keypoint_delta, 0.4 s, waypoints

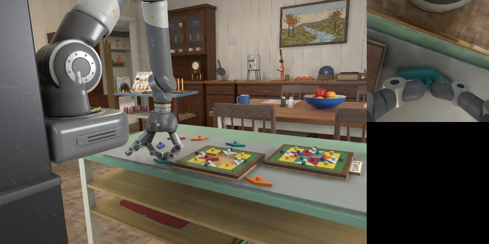R -90 327 994, -6 100 2, -95 -6 30, 5, tips 0 -16 159, 30 125 157, 0 13 161, -30 125 157. Base. Camera 357, -1 19 98, 100 4 0

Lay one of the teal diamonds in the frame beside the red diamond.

R500481500495501502505501499t500503497i500489509m500494496r500489508 B500500500
